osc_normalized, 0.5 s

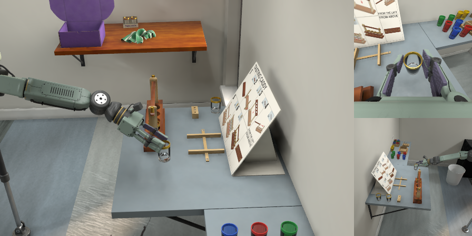R 927 -384 147, 82 -26 -50, -29 -96 2, 45. Base. Camera 970 -1627 942, 1 87 -49, 100 -3 -2

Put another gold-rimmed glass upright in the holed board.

[-0.417, 0.549, 0.118, -0.122, -0.112, -0.148, 0.34, 0.000, 0.000, 0.000]
